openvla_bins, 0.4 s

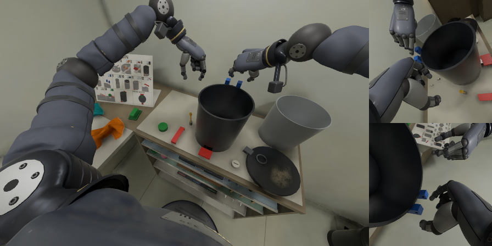R 226 -184 493, 26 9 96, -89 -36 27, 33, tips 15 14 124, 15 80 126, 7 43 74, -10 40 66, -21 40 59. L 33 -185 493, -1 63 78, -99 -10 7, 28, tips 15 -17 125, 15 -77 125, 7 -43 74, -10 -40 66, -21 -39 59. Base. Camera 546, 0 -63 -77

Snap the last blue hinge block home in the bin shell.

119 124 132 79 110 143 100 128 128 128 128 128 128 128 128 128 128 128 128 128 128 128 128 128 128 128 128 128 74 128 128 128 128 128 128 128 128 128 128 128 128 128 128 128 128 128 128
